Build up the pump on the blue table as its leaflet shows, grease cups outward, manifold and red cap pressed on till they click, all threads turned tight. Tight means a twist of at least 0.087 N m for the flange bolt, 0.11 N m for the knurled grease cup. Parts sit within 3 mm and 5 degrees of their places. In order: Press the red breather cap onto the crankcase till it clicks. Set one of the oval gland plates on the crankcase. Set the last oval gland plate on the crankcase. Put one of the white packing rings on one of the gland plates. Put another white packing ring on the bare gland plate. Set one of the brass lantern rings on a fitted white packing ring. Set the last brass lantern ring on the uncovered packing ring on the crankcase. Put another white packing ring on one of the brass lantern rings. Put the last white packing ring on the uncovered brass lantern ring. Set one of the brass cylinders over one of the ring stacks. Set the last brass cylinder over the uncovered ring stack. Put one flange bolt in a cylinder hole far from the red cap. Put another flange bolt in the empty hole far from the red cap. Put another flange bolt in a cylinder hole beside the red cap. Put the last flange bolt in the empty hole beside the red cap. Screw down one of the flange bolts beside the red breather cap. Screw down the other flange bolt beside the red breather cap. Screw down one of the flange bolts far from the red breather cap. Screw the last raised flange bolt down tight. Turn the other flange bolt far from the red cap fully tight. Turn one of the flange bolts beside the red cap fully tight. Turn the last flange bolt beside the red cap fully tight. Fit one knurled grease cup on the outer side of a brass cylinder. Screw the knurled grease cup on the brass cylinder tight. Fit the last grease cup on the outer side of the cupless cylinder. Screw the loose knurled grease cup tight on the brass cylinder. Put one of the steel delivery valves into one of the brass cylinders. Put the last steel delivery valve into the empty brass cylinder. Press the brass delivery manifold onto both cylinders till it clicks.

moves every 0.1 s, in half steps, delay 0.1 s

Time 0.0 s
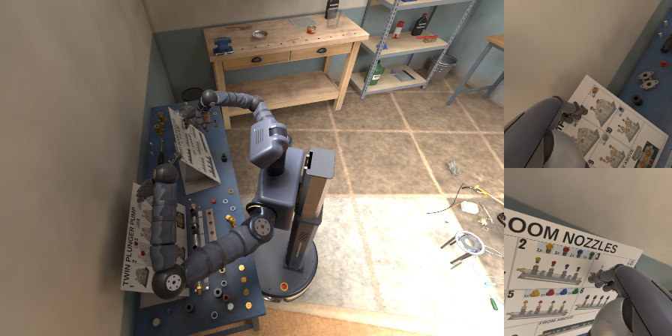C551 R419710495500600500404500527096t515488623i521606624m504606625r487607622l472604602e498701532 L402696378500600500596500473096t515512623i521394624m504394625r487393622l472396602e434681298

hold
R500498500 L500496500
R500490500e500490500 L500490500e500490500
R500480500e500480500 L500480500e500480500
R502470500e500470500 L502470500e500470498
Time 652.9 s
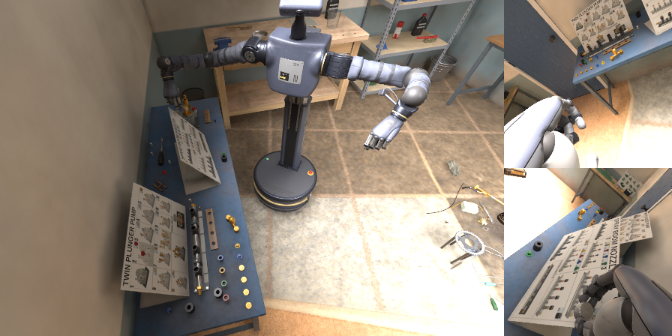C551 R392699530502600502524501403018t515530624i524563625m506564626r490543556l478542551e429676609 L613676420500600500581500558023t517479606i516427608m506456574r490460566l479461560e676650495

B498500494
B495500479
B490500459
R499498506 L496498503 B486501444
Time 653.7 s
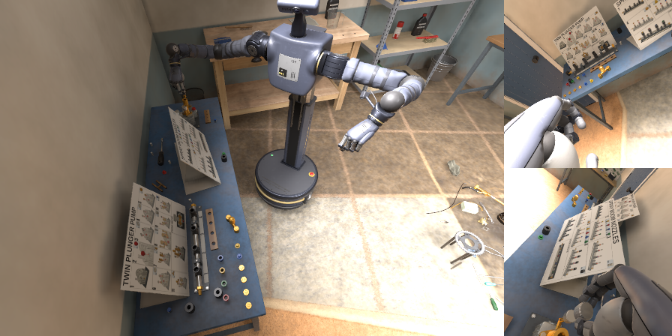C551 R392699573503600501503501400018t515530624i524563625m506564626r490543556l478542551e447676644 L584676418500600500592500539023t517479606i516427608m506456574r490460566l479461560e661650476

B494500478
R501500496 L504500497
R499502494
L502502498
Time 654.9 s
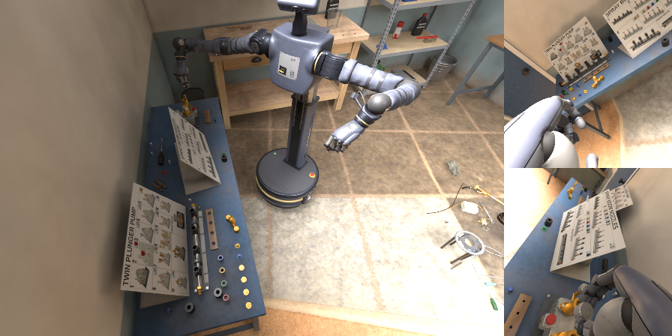C551 R393700585503600501499501400018t515530624i524563625m506564626r490543556l478542551e451676649 L578676418500600500594500534023t517479606i516427608m506456574r490460566l479461560e658650473

R457548538500478498500
R457552538500478498500t502512497i499494498
R460548535502480500500t502514496i498493497m500493497
R469542527502484502500t502515495i498492497m500492497
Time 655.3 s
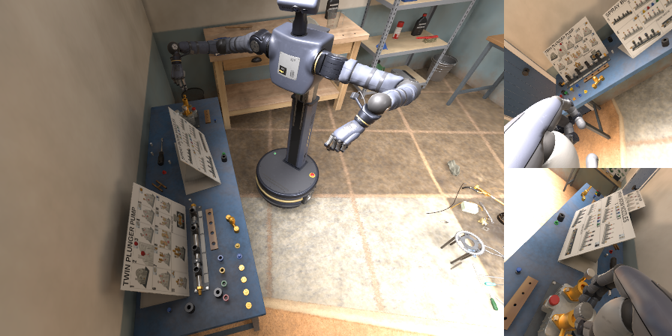C551 R384710592504600501514501401018t515530624i524563625m506564626r490543556l478542551e446672645 L578676418500600500594500534023t517479606i516427608m506456574r490460566l479461560e658650473

R478534521500488502500t502516495
R488528511500494500500t501513496i499494498m500493497
R495522503t501511497i499495499m500495498
R500512500
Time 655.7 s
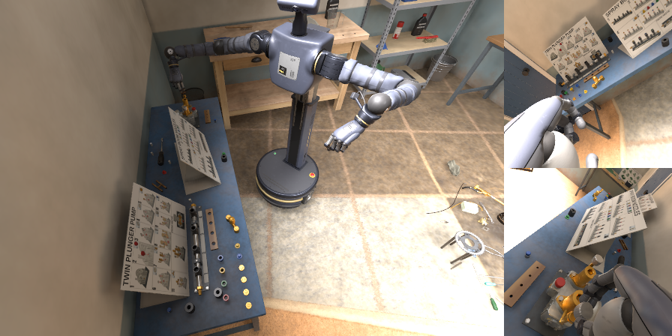C551 R380717596504600502521501402018t515530624i523563625m507563625r490543556l478542551e444673642 L578676418500600500594500534023t517479606i516427608m506456574r490460566l479461560e658650473

hold
hold
R500500500
hold
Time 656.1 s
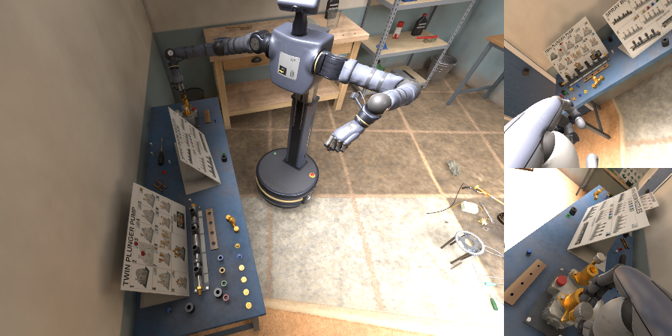C551 R380718596503600502521502402019t515530624i523563625m507564625r490543556l478542551e444673642 L578676418500600500594500534023t517479606i516427608m506456574r490460566l479461560e658650473

R500504500
R502508502
R502510502
R502508500
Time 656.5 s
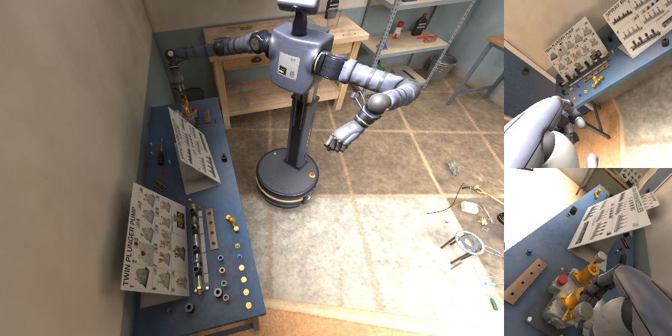C551 R381720596504600502521502402019t515530624i523563625m507564625r490543556l478542551e444674642 L578676418500600500594500534023t517479606i516427608m506456574r490460566l479461560e658650473

R500508500
R500508500
R500510500
R500508500
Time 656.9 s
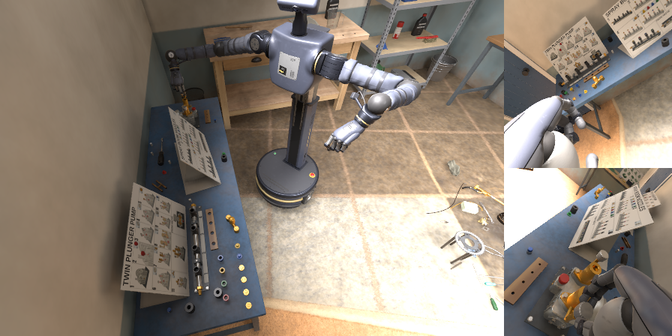C551 R381722596504600502521502402019t515530624i523563625m507564625r490543556l478542551e444675642 L578676418500600500594500534023t517479606i516427608m506456574r490460566l479461560e658650473

R500506500
Rt500511497
Rt500512497
Rt500514496i499493498m499494498
R500502500500504500500t501518494i499491497m499492497
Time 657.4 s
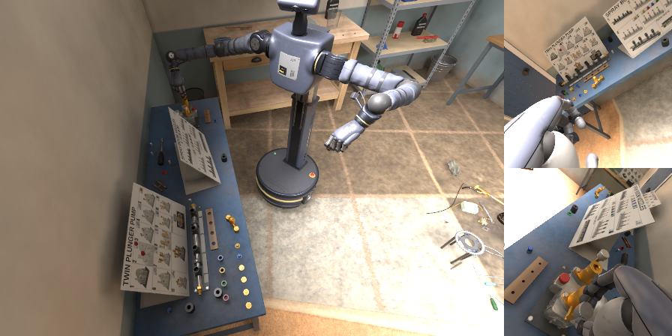C551 R381722596503600502521501402019t515529624i523563625m507563625r490543556l478542551e444675642 L578676418500600500594500534023t517479606i516427608m506456574r490460566l479461560e658650473

R500502500500524500500t501520494m499491497
R500504500500550500500t502521493i499490497m500490497
R500504500500572500500
R500504502500588500500
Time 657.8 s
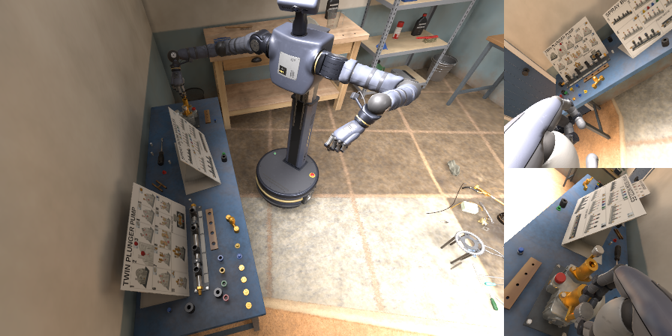C551 R381722596504600501497501400017t515530624i523562625m506563625r490543556l478542551e451677649 L578676418500600500594500534023t517479606i516427608m506456574r490460566l479461560e658650473

R500504502500598500500
R500504502500600500500
R502504502500600500500
R502504502500598500500
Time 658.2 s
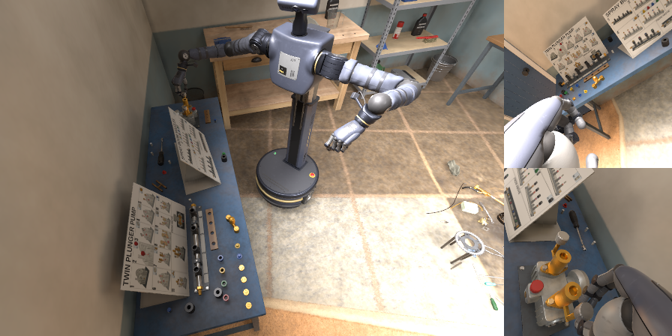C551 R381722596504600499433501425017t515530624i524562625m506563626r490543556l478542551e462682656 L578676418500600500594500534023t517479606i516427608m506456574r490460566l479461560e658650473

R502504500500598500500
R502504500500600498500
R502504500500602498500
R502504500500602500500
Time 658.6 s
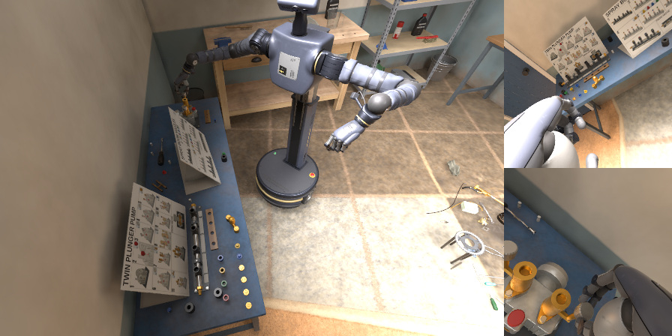C551 R381722596502600496401501488017t514530624i524562625m506563626r490543556l478542551e463686654 L578676418500600500594500534023t517479606i516427608m506456574r490460566l479461560e658650473

R502504500502602500500
R502504500502602498500
R502504500500600498500
R502504500500596500500
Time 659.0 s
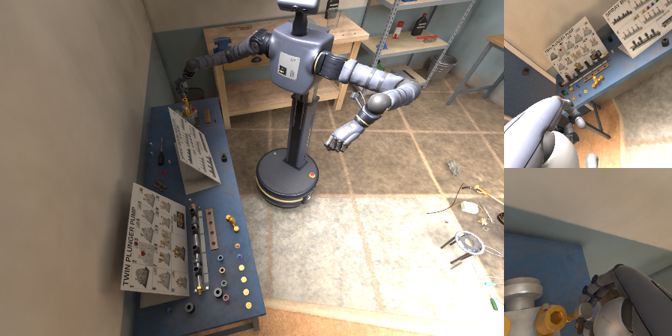C551 R381722596499600495418501558017t515530624i524562625m506563626r490543556l478542551e453690642 L578676418500600500594500534023t517479606i516427608m506456574r490460566l479461560e658650473

R504502497502584498500e459512429
R503502493502568498500e445450471
R501504496500560498500e438402498
R502504500500560498500t504518494i498488496m499487495e444396497
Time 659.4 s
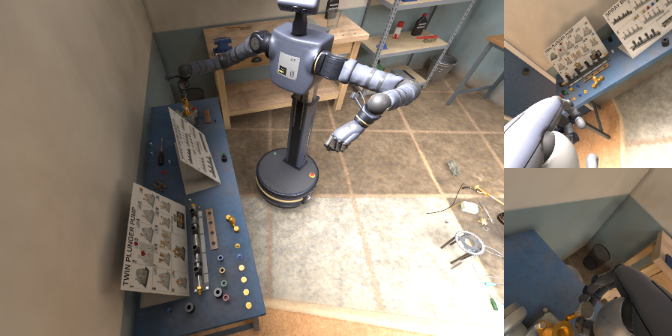C551 R380722596496600498462501592017t514532624i524563625m507564626r490543556l478542551e442682634 L577676418500600500594500534023t517479606i516427608m506456574r490460566l479461560e658650473

R502504500500560498500e454414483
R502504500498558498500e462432475
R502502500498558498500e470446472
R502502500498560498500e475458468
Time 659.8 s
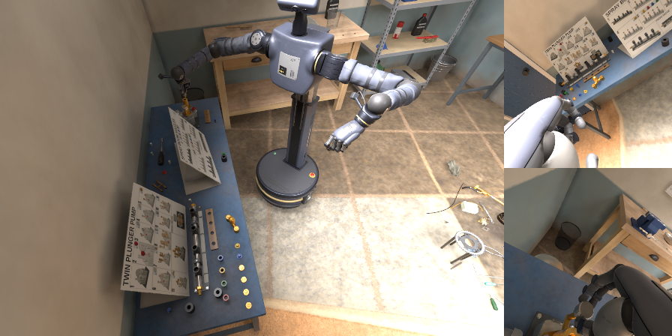C551 R381722596496600499504501600017t516531624i524563625m506563625r490543556l478542551e434666629 L578676418500600500594500534023t517479606i516427608m506456574r490460566l479461560e658650473

R500502498500556500500e479468466
R500502498500548500500t500520493m500490496e484476471
R500502498498530500500
hold
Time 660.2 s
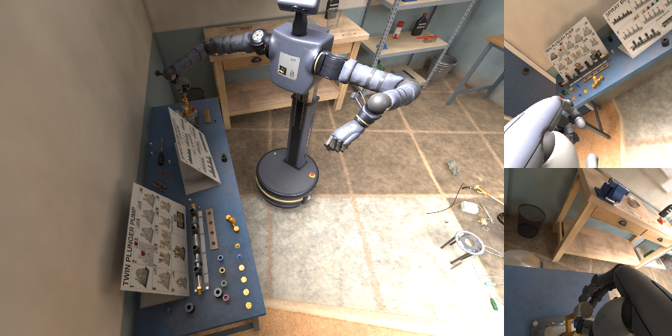C551 R381722596495600501541501591017t516530624i524562625m506563625r490543556l478542551e431661623 L578676418500600500594500534023t517479606i516427608m506456574r490460566l479461560e658650473

hold
Rt500515495i498492497m500492497
Rt500505499i499497499m500497499
Rt500499500i500501500m500501500
Rt500498500i500502500m500502500
Rt500497500i500503500m500503500
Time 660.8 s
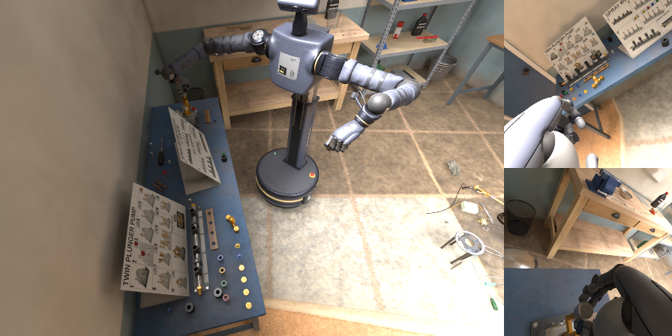C551 R381722596495600500543502590020t516529624i524564625m506564626r490543556l478542551e431661623 L578676418500600500594500534023t517479606i516427608m506456574r490460566l479461560e658650473

Rt500496500i500504500m500504500
Ri500505500m500506500r500499502l501498502
Rt499498500m500504500r500498506l500499503
Rt499499500i500502500r500499504l501498505
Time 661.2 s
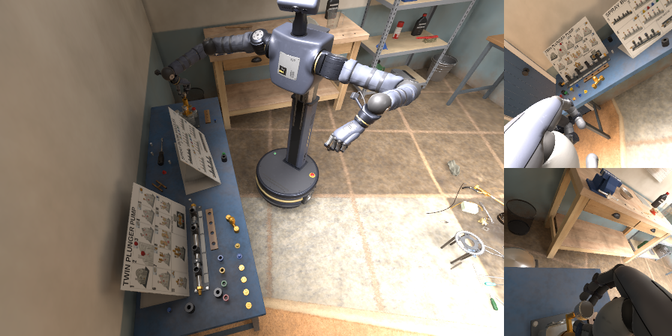C551 R381723596495600500543502590029t516525624i524569625m506569626r490542557l478541552e431662623 L578676418500600500594500534023t517479606i516427608m506456574r490460566l479461560e658650473

Rl500499503
R500500500500500498500r500500502l501498503
R498502500501500494500l501499503
R498504498500496492500r500500502e493494485
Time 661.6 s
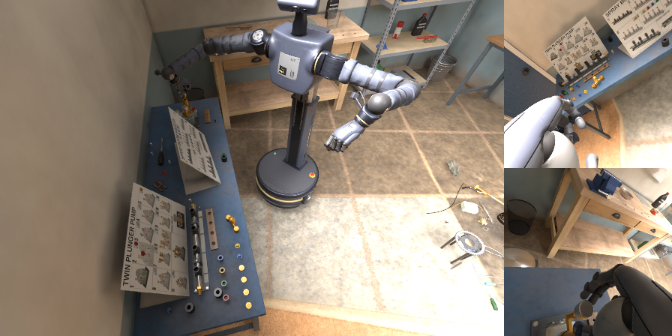C551 R381723596496600500543501590031t515524624i524570625m506570626r490541562l478539556e430662622 L578676418500600500594500534023t517479606i516427608m506456574r490460566l479461560e658650473

R498502500499476494500r500500502
R498500500500452498500r500500502l500500501
R502500502500428500500r500500502l500500501
R502500502500412500500
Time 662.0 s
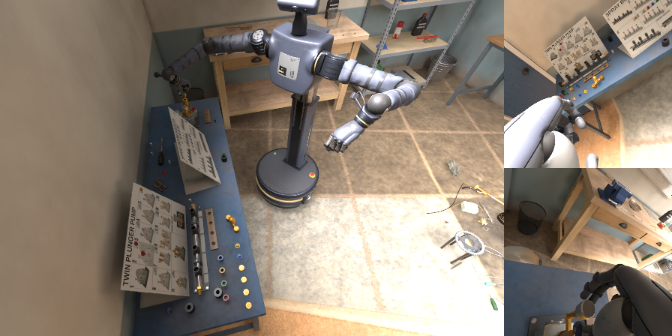C551 R380723595500600500520500598031t515524624i524570625m506570626r490541564l479539559e431659626 L578676418500600500594500534023t517479606i516427608m506456574r490460566l479461560e658650473

R502498502500404500500r500499501
R500500500500402500500r500499501
R500500500500402500500
R502500502500402500500
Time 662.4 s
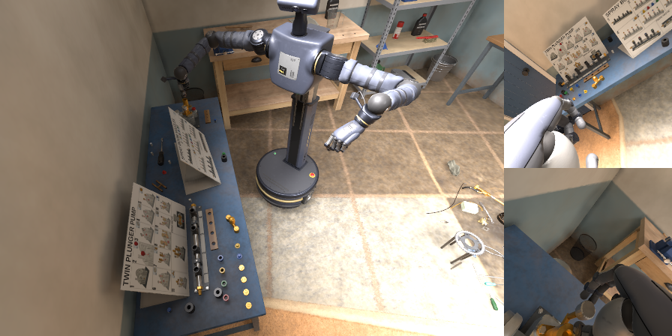C551 R380723596500600500451500587031t515524624i524570625m506570626r490540566l479539559e437654640 L578676418500600500594500534023t517479606i516427608m506456574r490460566l479461560e658650473

R502498502498402500500
R502500502498404500500
R500500500498404500500
R500500500498402500500
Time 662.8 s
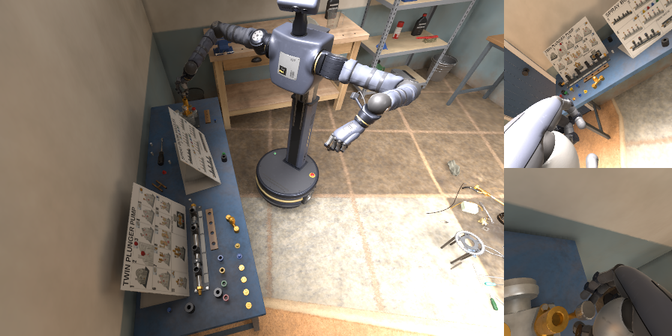C551 R381723596500600500406500534031t515524624i524570625m506570626r490540566l479539559e446645652 L578676418500600500594500534023t517479606i516427608m506456574r490460566l479461560e658650473

R498498502500406500500e539470539
R501500504498412500500
R498500502498424500500
R496500503498436500500
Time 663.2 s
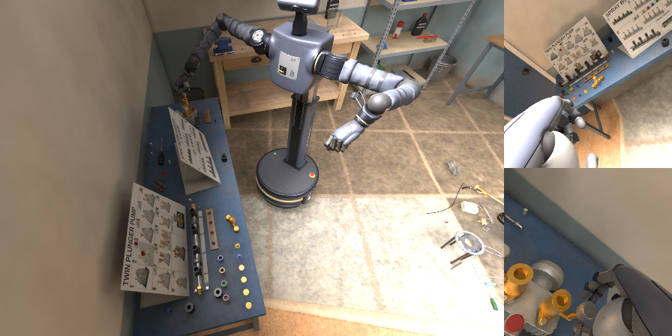C551 R381723596500600501406501467031t515524624i524570625m506570626r490540566l479539559e452639658 L578676418500600500594500534023t517479606i516427608m506456574r490460566l479461560e658650473

R496498501498444500500e497486495
R496498501498450500500
R498500502500452500500
R498498500500450500500
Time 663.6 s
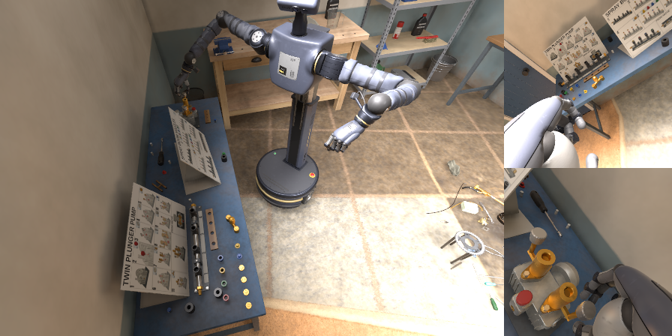C551 R381723596500600500426500433031t515524624i524570625m506570626r490540566l479539559e452638657 L578676418500600500594500534023t517479606i516427608m506456574r490460566l479461560e658650473

R498500500500448500500
R500500500500438500500
R500500500500428500500
R500500498498420500500
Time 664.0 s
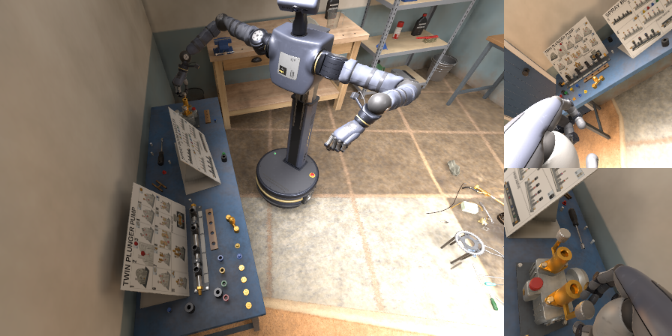C551 R381723596500600501459501409031t515524624i524570625m506570626r490540566l479539559e449643655 L578676418500600500594500534023t517479606i516427608m506456574r490460566l479461560e658650473

R500500498500410500500
R498500500500404500500
R498500500500402500500
R500500498500412500500
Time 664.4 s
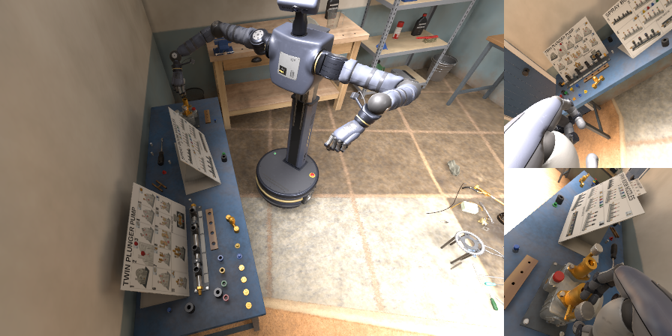C551 R380723596500600499524500403031t515524624i524570625m506570626r490540566l479539559e439651643 L578676418500600500594500534023t517479606i516427608m506456574r490460566l479461560e658650473

R500502500502430500500
R500502502502456500500
R500500502502480500500
hold
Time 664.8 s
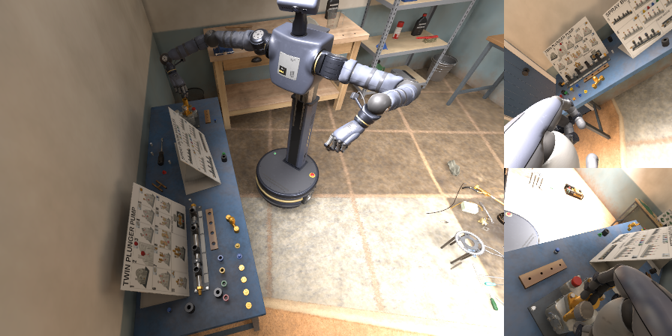C551 R380723596500600499563499422031t515524624i524570625m506570626r490540566l479539559e434656633 L578676418500600500594500534023t517479606i516427608m506456574r490460566l479461560e658650473

R500500500
hold
Rt500508500i500492500m500491500
Rt500511500i500489500m500488500
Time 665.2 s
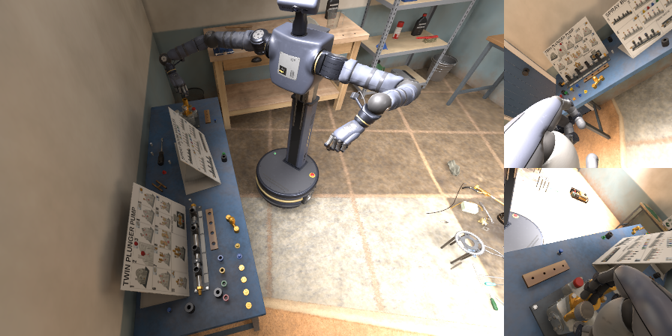C551 R380723596500600500564500423030t515524624i524570625m506570626r490540566l479539559e434656633 L578676418500600500594500534023t517479606i516427608m506456574r490460566l479461560e658650473

Rt500502500i500499500m500499499
Rt501507498i499499499m500499498r500500499l500501499
Rt501516494i498496497m500496496r500500497l501500498
Rt502521493i498492497m499492496l501500497
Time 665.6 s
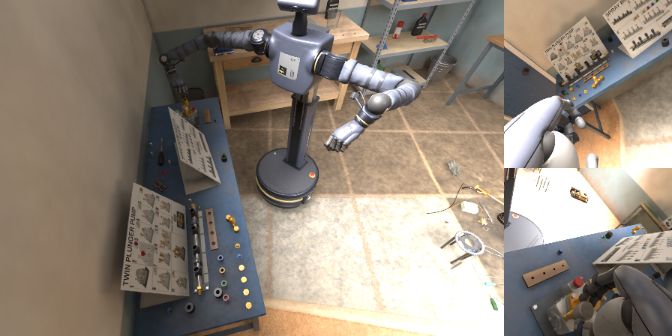C551 R380723596500600500563500423020t515529624i524565625m506564625r490540565l479539559e434656633 L578676418500600500594500534023t517479606i516427608m506456574r490460566l479461560e658650473

Rt502518494i499492498r500500497l501501497
Rt502518494i499491498m499491497r500500497l501500497
R502498498500514500500r500500497l500500498
R502500500500538500500t502519494m500492498r500500497l500500498
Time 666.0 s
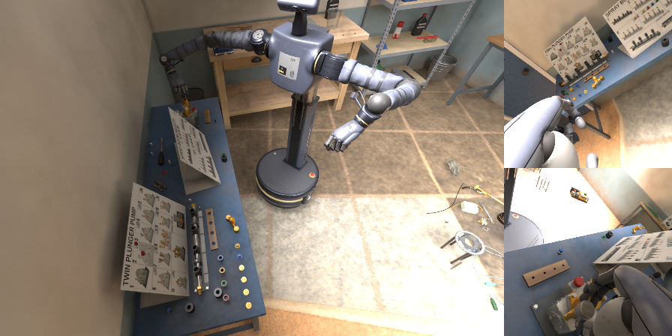C551 R380723596500600500563500422018t515531624i523564625m505563624r490540561l479539555e434655634 L578676418500600500594500534023t517479606i516427608m506456574r490460566l479461560e658650473

R502500500500564500500r500501497l500500498
R502500500500586500500
R502500500500598500500r500501498l500501498
R502500500500602500500
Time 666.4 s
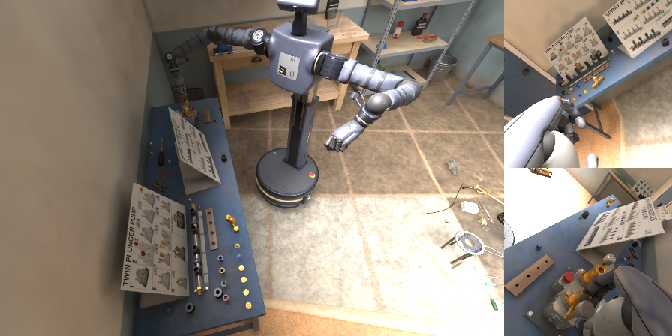C551 R380723596500600501517501401018t515530624i523564625m506563624r490541558l479539553e443648648 L578676418500600500594500534023t517479606i516427608m506456574r490460566l479461560e658650473

R502500500500596500500e548460555
R502500500500582502500r500501499l500501499
R502500500498572502500
R502500498498562500500
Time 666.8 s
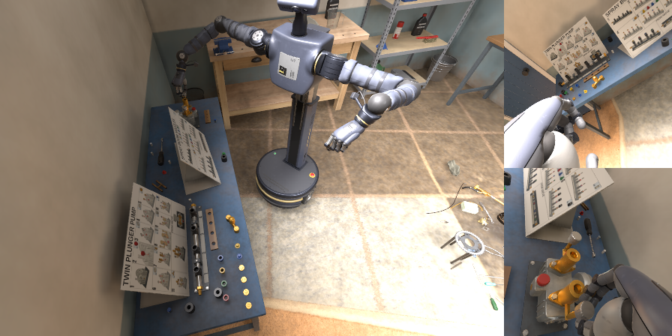C551 R381723596500600501453501412018t514531624i523564625m506563624r490541557l478541551e451641657 L578676418500600500594500534023t517479606i516427608m506456574r490460566l479461560e658650473

R502500498500554500500r499501499l500501500
R502500498500548500500
R502500498500546500500
R502500498502546500500
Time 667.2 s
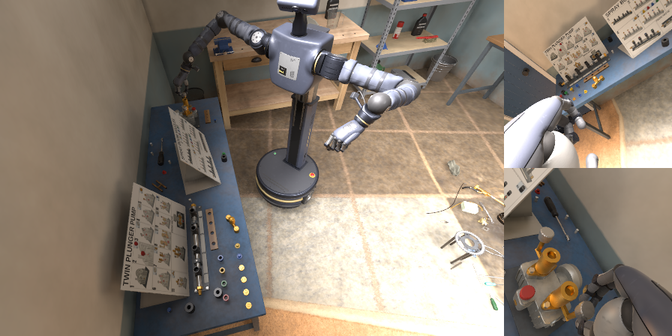C551 R381723596500600500423500436018t514531624i523564625m506563625r490542556l478542551e452636657 L578676418500600500594500534023t517479606i516427608m506456574r490460566l479461560e658650473

R502500498502552500500e501514504
R502502498500558502500
R499502496500572502500
R500500498502588500500
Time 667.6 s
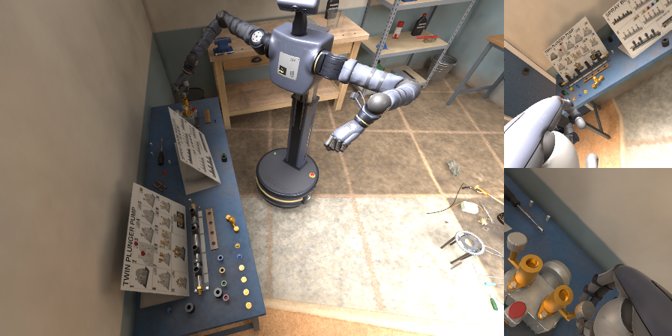C551 R381723596500600499404500471018t513531624i523564625m506564625r490542556l478542551e451639657 L578676418500600500594500534023t517479606i516427608m506456574r490460566l479461560e658650473

R497500496502600500500
R497500496502604500500t504518494i499491497m500490496
R497500496502604502500
R498500498502604500500
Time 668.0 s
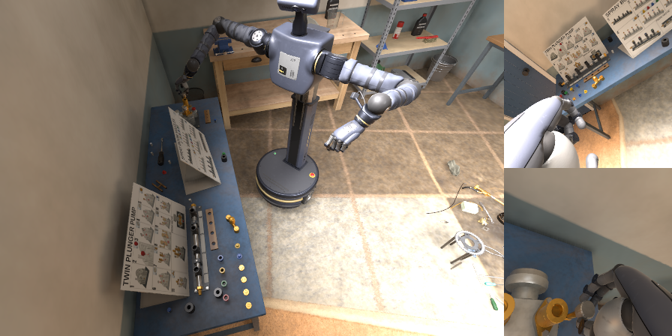C551 R381723596500600499409501542017t514531624i524564625m506564625r490542556l478542551e443648649 L578676418500600500594500534023t517479606i516427608m506456574r490460566l479461560e658650473

R498500498502604500500
R498500498502604500500
R498500498502602500500e462536426
R498500498502600498500
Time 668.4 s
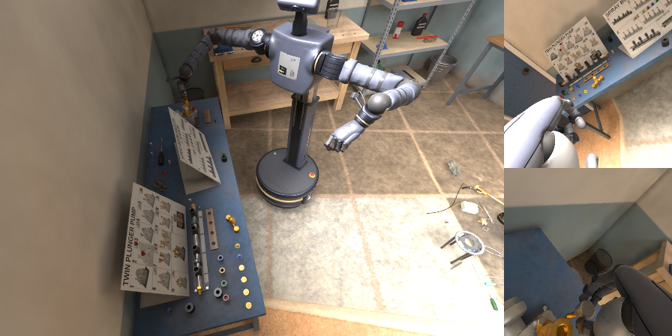C551 R381723596499600499462501593017t514531624i524564625m506563624r490542556l478542551e435657635 L578676418500600500594500534023t517479606i516427608m506456574r490460566l479461560e658650474

R498500498502600498500
R498500498502602500500
R498500500502588500500t505518494e483508446
R498500500500566500500e486492462
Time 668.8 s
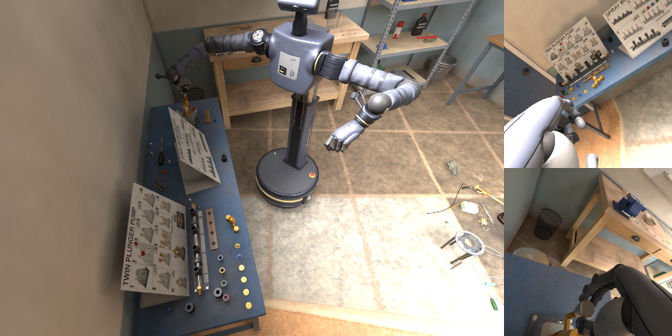C551 R380724596500600500533500594017t514531624i524564625m506563624r490542556l478542551e430661622 L578676418500600500594500534023t517479606i516427608m506456574r490460566l479461560e658650474

R498498500500538500500
hold
hold
Rt503516495i498492498m500492497
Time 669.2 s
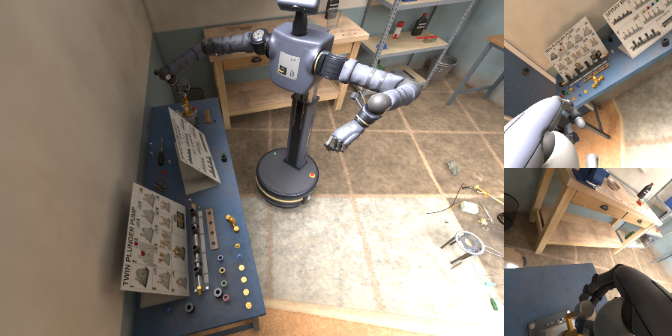C551 R380723596500600500554500584018t515531624i524564625m506563624r490542556l478542551e429661619 L578676418500600500594500534023t517479606i516427608m506456574r490460566l479461560e658650474

Rt501507498i499497499m500497499
Rt500499500i500501500m500501500
Rt500498500i501502500m500502500
Rt500497500i500503500m500503500
